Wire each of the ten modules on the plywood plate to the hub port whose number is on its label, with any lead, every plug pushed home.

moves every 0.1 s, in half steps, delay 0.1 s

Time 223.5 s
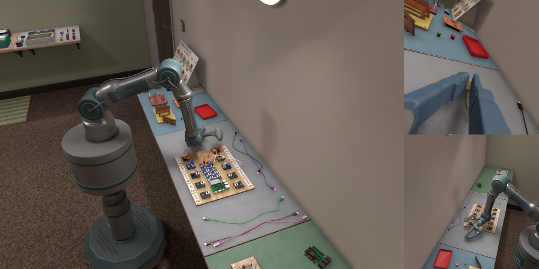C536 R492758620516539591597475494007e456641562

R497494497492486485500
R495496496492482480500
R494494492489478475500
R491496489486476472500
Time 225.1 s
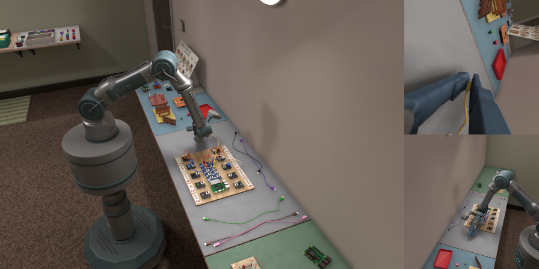C536 R489757612493563578543432559007e452631563

R496498486489470475500
R496498486489470475500
R496498486489468475500
R498498487489468475500
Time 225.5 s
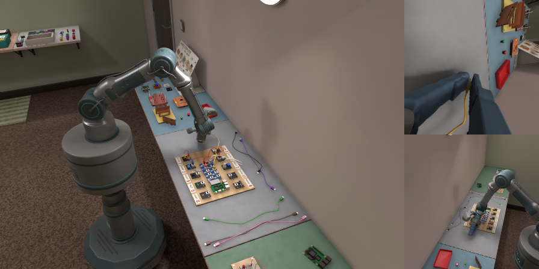C536 R488757609489570571517431570007e450629564

R498498487489468475500
R498498487491468476500
R500500487491466478500
R500500487491466478500
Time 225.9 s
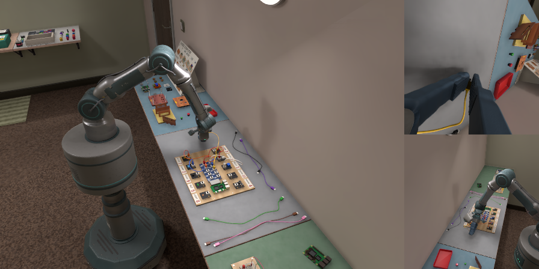C536 R488758606487576563489436576007e449626565

R502498488491466478500
R500498487491466478500
R502498488491466478500
R502500488490466480500
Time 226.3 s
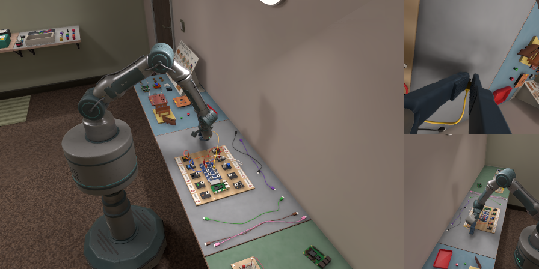C536 R489758604485582555462444574007e448624567

R504498489492466480500
R504498489492466480500
R506498489492464480500
R504498489492464480500
